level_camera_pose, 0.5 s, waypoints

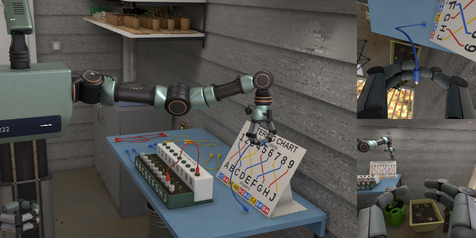R -320 521 955, 95 -1 30, 30 -6 -95, 28, tips 0 -23 130, 12 22 131, -12 22 131. L 312 528 1490, 3 99 -12, 84 5 54, 6, tips 0 13 129, 12 -9 130, -12 -11 130. Base. Camera 842, 1 28 96, 100 -2 0
R420630489595499530530494405028t500500500i500500500m500500500 L578632622503599488584505554006t500500500i500500500m500500500 B500500500

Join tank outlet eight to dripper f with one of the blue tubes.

L583608622515596478583500556000t500488492i500510494m500512494
